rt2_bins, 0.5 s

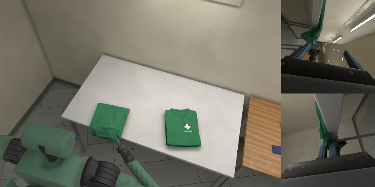R 544 -105 829, 68 73 1, 1 1 -100, 8. L 478 225 849, 57 -78 26, -15 21 97, 110. Base. Camera -250 -485 2609, 58 14 -80, 26 -96 2

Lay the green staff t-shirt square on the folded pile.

0 128 127 129 128 128 128 238 128 128 128 128 128 128 0 128 128 128
